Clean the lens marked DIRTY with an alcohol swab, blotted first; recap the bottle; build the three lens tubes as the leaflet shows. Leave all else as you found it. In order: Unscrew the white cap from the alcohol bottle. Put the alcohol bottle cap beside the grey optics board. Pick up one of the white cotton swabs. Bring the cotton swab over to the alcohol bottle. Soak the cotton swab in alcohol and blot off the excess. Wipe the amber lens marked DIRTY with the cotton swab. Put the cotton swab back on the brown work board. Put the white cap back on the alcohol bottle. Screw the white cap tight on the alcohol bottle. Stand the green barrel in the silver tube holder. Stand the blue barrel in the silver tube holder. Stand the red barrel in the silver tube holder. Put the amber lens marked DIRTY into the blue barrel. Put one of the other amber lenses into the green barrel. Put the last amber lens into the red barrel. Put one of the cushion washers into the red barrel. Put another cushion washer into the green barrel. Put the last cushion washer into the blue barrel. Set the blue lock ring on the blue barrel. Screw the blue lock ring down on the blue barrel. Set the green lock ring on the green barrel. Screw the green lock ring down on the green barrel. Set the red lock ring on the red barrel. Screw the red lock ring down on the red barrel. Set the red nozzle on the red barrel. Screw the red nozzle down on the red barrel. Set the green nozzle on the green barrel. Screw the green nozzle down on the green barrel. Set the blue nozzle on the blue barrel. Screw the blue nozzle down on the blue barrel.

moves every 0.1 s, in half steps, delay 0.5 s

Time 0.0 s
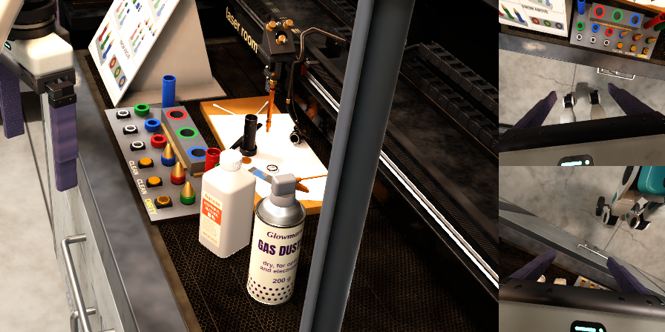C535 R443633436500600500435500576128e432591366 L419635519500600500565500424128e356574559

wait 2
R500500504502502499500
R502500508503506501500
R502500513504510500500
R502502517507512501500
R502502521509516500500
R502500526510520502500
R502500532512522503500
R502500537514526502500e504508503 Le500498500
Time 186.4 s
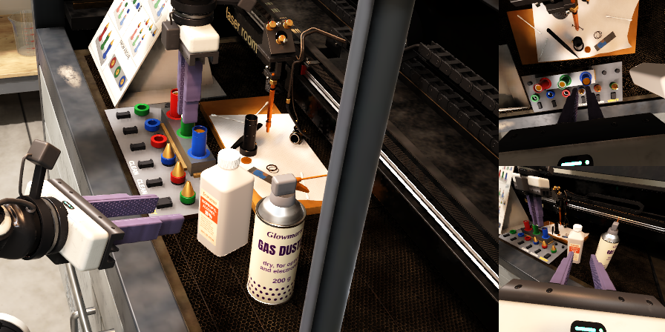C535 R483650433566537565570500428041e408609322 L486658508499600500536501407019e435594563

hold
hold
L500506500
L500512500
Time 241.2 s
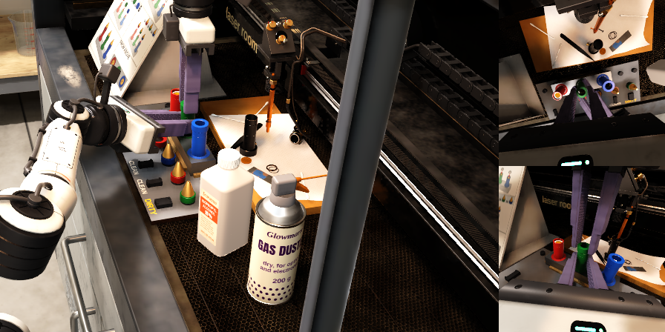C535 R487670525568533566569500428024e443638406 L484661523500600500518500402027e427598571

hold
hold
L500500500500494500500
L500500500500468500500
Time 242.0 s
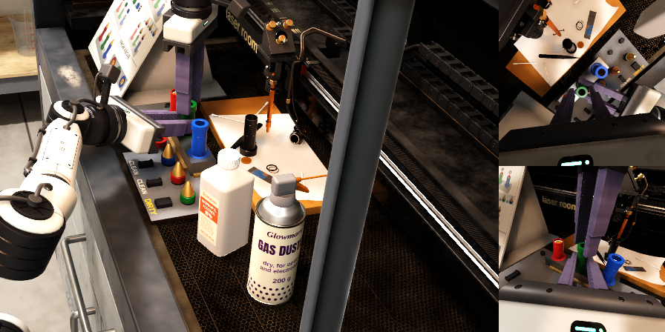C535 R487670525568532566570500428024e443638406 L484661523500600500470500405036e427598571

L500500500500386500500
L500500500500386500500
L500502500498384501500e496494502
L500500500498384501500
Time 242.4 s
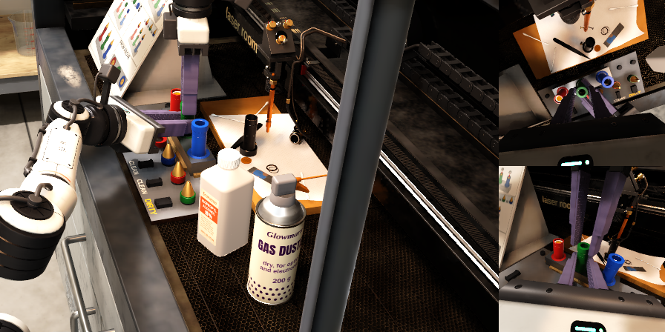C535 R487670525568533566570500428024e443638406 L484661523500600500513500401036e427598571

L500500500500384500500
L500500500500384500500
L500500500500386500500e496494502
L500500500500386500500
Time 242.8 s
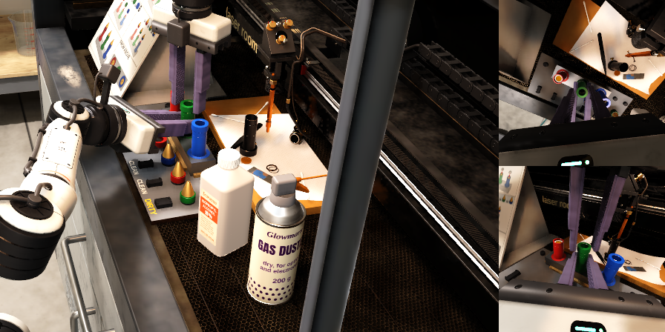C535 R487670525568533566570500428024e443638406 L484661523500600500589500455036e427597571

L500500500500384500500
L500500500500384500500
L500500500500384500500e496494502
L500500500500386500500
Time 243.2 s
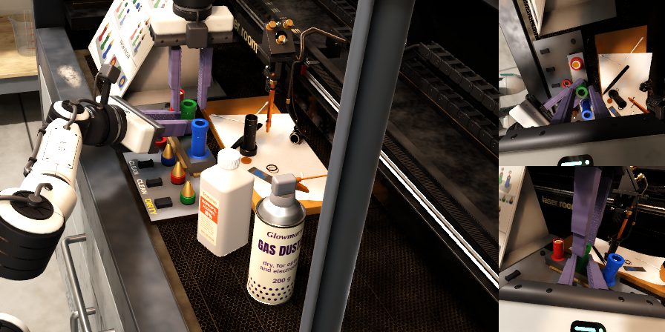C535 R487670525568533566570500428024e443638406 L484661523500600500595500530036e427596571

L500500500500386500500
L500500500500384500500e501490497
L500500500500384500500
L500498500500386500500
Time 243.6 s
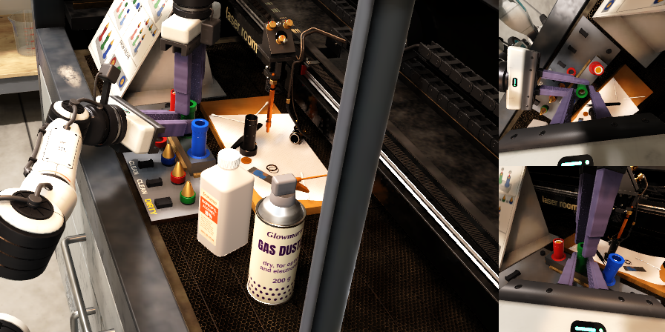C535 R487670525568533566569500428024e443638406 L484661523500600500528500596036e427596571

L500500500500388500500
L500500500500402500500
L500502500500422500482
L500500500500454500500
